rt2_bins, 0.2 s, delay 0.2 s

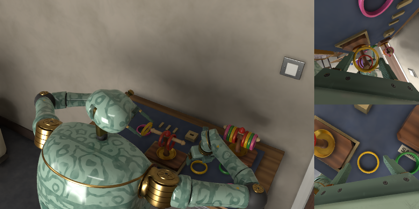R 479 -217 913, 26 25 -93, 69 -72 0, 95. L 485 67 966, 8 -87 -48, 78 -24 57, 74. Base. Camera -607 -587 2085, 70 38 -61, 50 -86 3

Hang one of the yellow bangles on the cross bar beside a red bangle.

0 128 128 128 128 128 128 35 121 121 133 112 134 134 91 128 128 128
